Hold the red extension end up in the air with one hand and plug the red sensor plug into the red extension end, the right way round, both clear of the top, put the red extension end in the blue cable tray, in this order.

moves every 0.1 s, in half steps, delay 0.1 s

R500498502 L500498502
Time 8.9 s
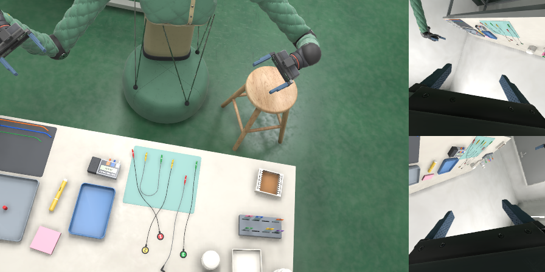C565 R394803436571509430569473567110e383907528 L595811445415511449552516416110e678888559

R506500499497500506500 L496500497495500495500
R515504492492500515500 L490504487490500487500
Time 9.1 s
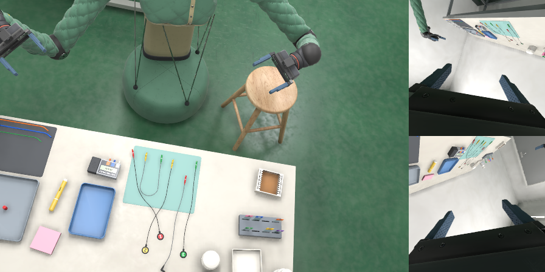C565 R394803435571510430570475567110e383907528 L594811444415512449552514416110e678888559

R524508487487500526500 L485506478485500480500
R532512482486498532500 L480510470480500474500
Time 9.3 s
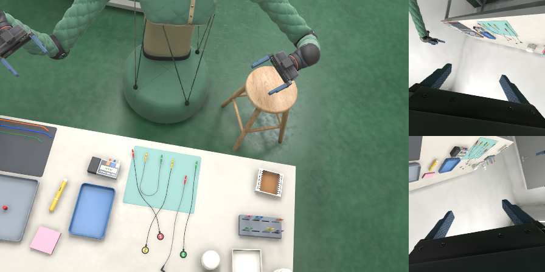C565 R396804434570512430571481568110e383907528 L593812443416514448553509416110e678887557

R536512481486498534500 L476510469480500472500
R536512479484498534491 L476510469480500470491
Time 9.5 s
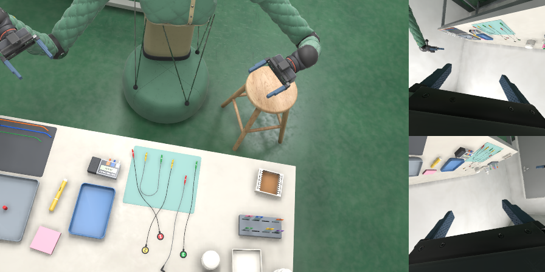C565 R401806431568518429572498569110e381905528 L590813438418520447553494415110e681883551

R536514479484496534500 L476510469480502470500
R536514479484496534484e491490491 L475512467480504470493
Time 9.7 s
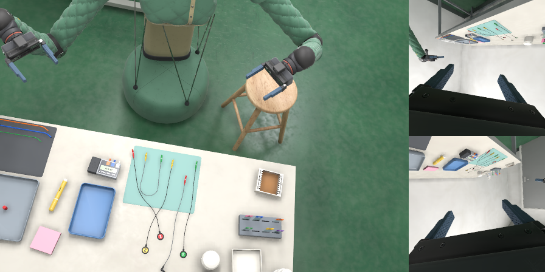C565 R405808429567523429571511570110e380904528 L587815434420525446551482416101e682880547

R538514479486494534500e489488489 L475512465480504470500
R538514479486494534476e483486492 L475510467482504472492
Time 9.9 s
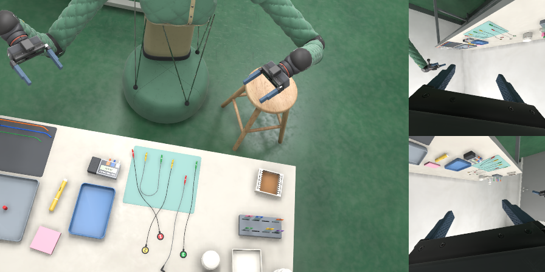C565 R409809426565528429567523570110e379903527 L585816430422530445547471417094e683878542

R536514481487494536500e479482495 L476510469482504472500
R536514481487492536488 L475512467482506470493
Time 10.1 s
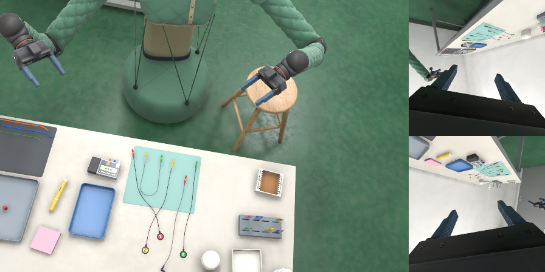C565 R413811424562533429561536570086e376901526 L582818426424535444542461418086e683876536

R536512481486490534500 L475512467482508470500
R536516479486490534492 L476512469482508470493
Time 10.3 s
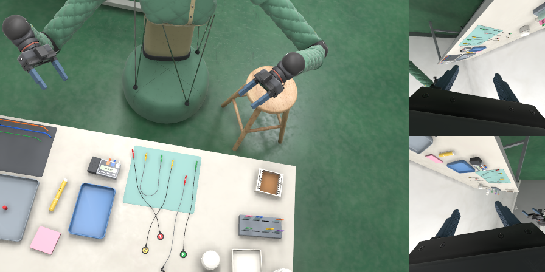C565 R417813421561537430554547570080e374899526 L579819423427539444535451420079e683873531

R536516479488490534500 L475512467484508470500
R536514481488490534493 L477512467484508470492
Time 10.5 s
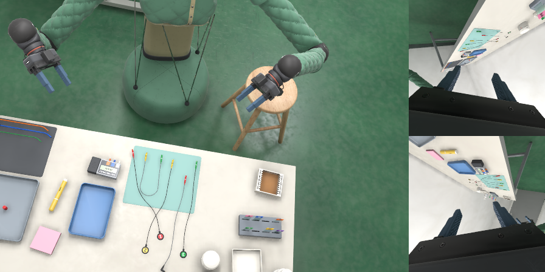C565 R420815419558541430544556570072e371896525 L577821419430544444526443422072e682871525

R536514481489488536500e475472481 L475512467484510470500
R536516481488488534492 L476512469484510470493
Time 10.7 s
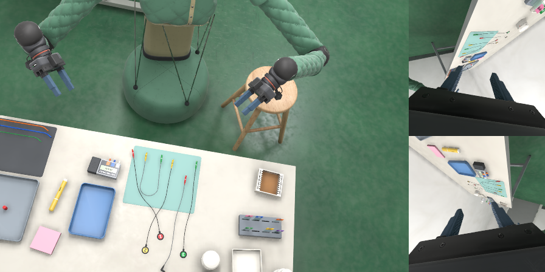C565 R424817416555546431533564569065e368893523 L574823415433548444517436425064e681869520

R536516481490486534500 L475514467486510470500
R536516481490486534493 L476514469486512470492
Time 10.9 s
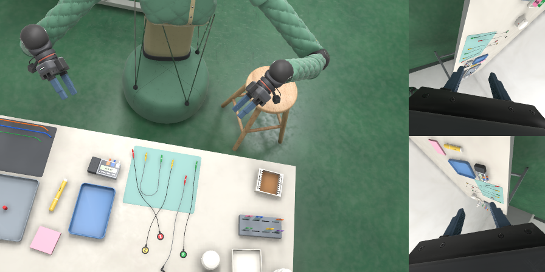C565 R428819414553550431521570568057e365890522 L571825411437553443506430428057e680867514

R536516481490486534500 L476514469486512472500
R536518481490484534492 L476514469486514472493
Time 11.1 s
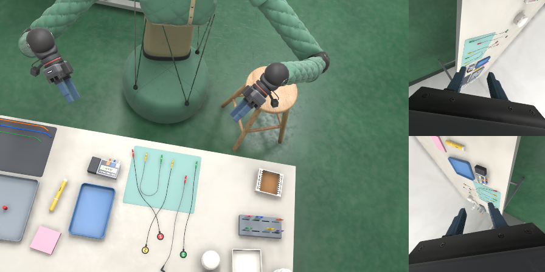C565 R431821412551553432512574566050e364888521 L569826408439556443498428431049e679866511

R536516481492482533500e482464468 L476514469488514469500
R536518481492482533493e485466464 L478514469488514469492
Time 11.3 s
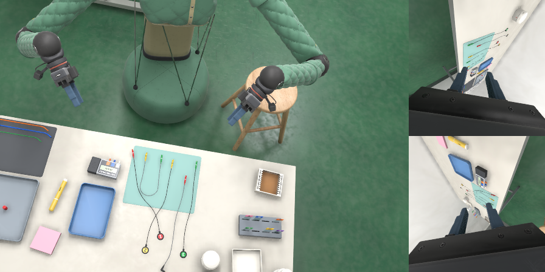C565 R435823410548557433499577564042e361884518 L566828405442559444486425435042e677865506

R536518481492482533500e487466463 L475514467488514469500
R534518481494482533492e491466461 L478516469490514471493
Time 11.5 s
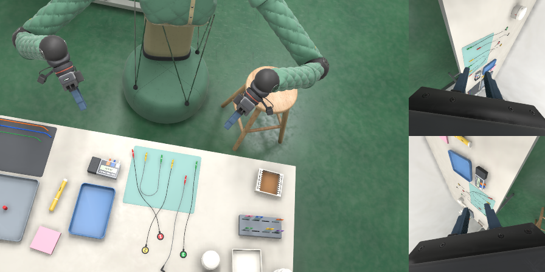C565 R440826407544562435481577561035e358878513 L563830400448565444471425440034e674861498

R536516481494482533500 L478514469490516471500
R536518483494480531493 L478516471490518471492
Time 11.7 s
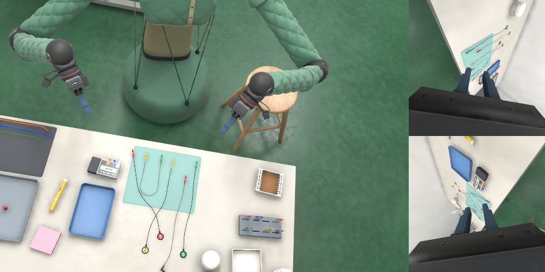C565 R443828404540566436467575557027e357874509 L560832396452568445459427445027e672859493

R536518483494480531500 L478516471490518471500
R536520483496480531500 L478516471492516471500
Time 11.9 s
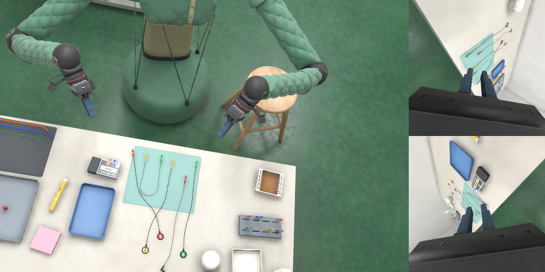C565 R447831402537569438454572553020e357871505 L558834392456571446448430451019e669857489

R536520483496478531500 L476516471492518473500
R534520483498478531500e516486454 L478518471494518472500
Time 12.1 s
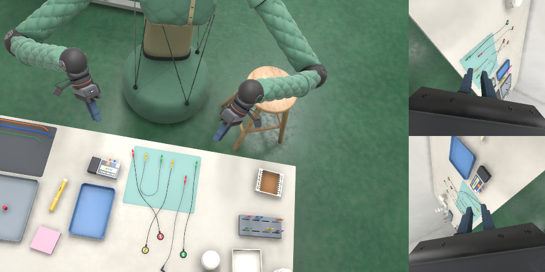C565 R451834400534572440443567548020e357868501 L555837389460574446438435456019e667854484

R534520483498476531500e522488451 L476518471494520471500
R536522483498476531500 L478518471494520471500
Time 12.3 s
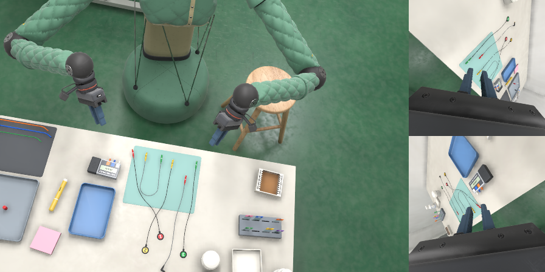C565 R454836398530576442431559542020e359866496 L552839385465578448428442463019e664852480

R534522483498476529500 L478520471494520472500
R536522483500476528500 L476520471496520472500
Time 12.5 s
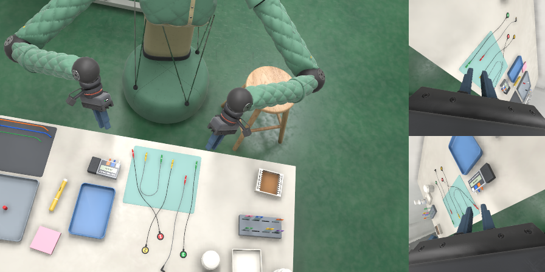C565 R458839396527578444422552535020e360864492 L550841382469580449420449469019e661849476

R534522485500476528500 L478520471496520472500
R534524483500474528500 L476520473498522472500
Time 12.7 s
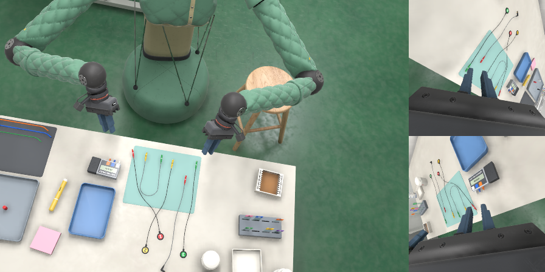C565 R462842394523581446414543527020e362863487 L547844378474583450413458476019e658847472

R534524483502474528500 L478522473498522472500e461486463
R534526485502474528500 L478522473499522474500
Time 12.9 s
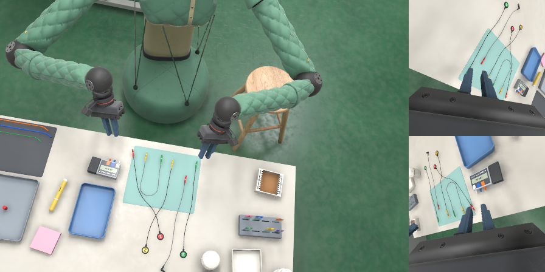C565 R464844392521583448409536521020e363862485 L545846376477585452408465482019e656845470

R532526486504474528500 L479524475501522474500
R533526488504472528500e535496459 L477522475501524474500
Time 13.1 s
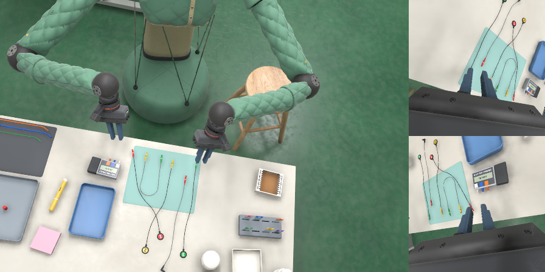C565 R468848390516586452403523510020e368860478 L542850372483587454403477492019e651842464

R534528485503472526500 L476526473501524474500
R536534485505472526500 L476530471501522476500
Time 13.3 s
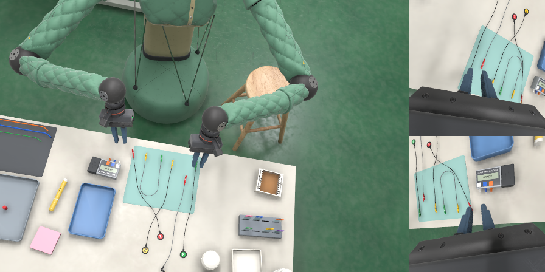C565 R472852388512588454401514500020e371859475 L539853369487589455401486501019e647840461

R538538483505476524500 L472536469503520477500
R540542483504482518500 L472538469502516482500
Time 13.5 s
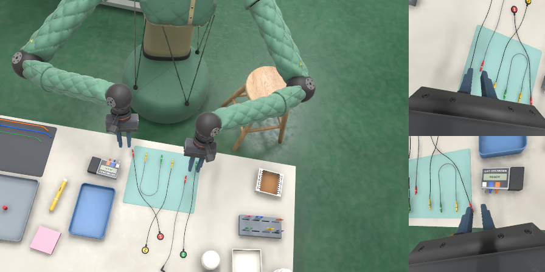C565 R475855387509590457401506492020e373859472 L537856366491590457400493506019e645839459

R534538485501488510500 L474536473500510488500
R527528490501494504500 L481526478
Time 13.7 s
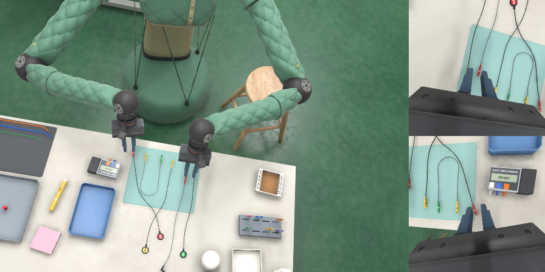C565 R480861384506591458401500486020e377859468 L533861362495591458401500512019e638838455

R518516498 L489512489
L496504499
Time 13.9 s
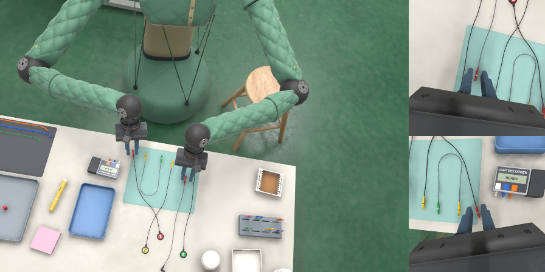C565 R482864384506591459401500485020e379860468 L532863360495591458401500512019e636838454

R502496502
hold
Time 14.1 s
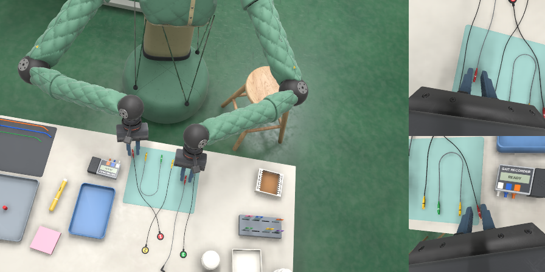C565 R482863384506591459401500485020e379860468 L532864360495591458401500512019e636838454

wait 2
L502496502
R503494504 L504494503
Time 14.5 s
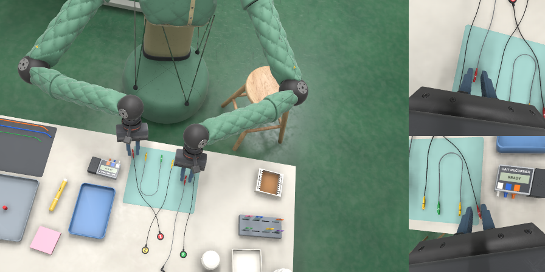C565 R482864383506591459401500485020e379860468 L532864360495591458401500512019e636838454

hold
hold
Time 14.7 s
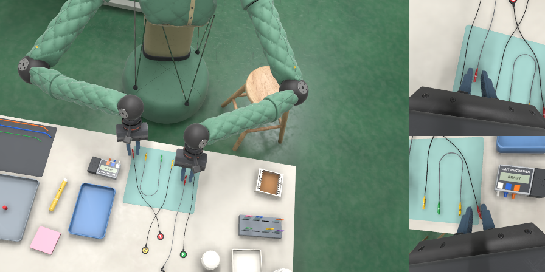C565 R482863384506591459401500485020e379860468 L532863360495591458401500512019e637838454

R502496502 L500496502
hold
R502498502
R502502502500498500500e508512501 L500500502500502500500
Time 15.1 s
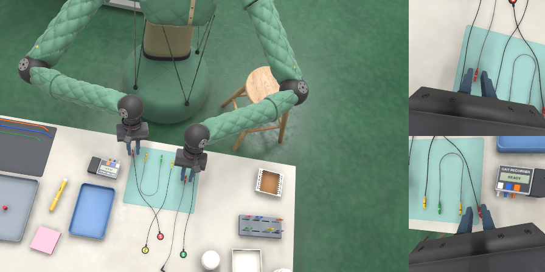C565 R482863384506591459401500485020e379860468 L532863360495591458401500512019e637838454

R502504502 L500504502
R502506502498496500500 L500508500
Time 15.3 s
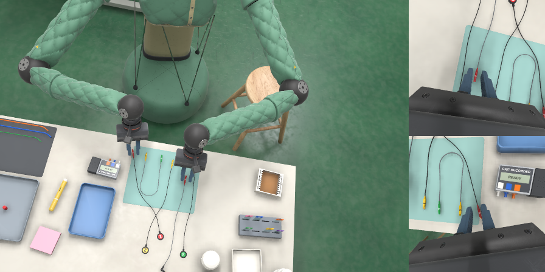C565 R482864384507591459401500484020e379861468 L532864360495591458401500513019e637838454

R500506502 L500506500
R500506502500498500500 L498506500500502500500
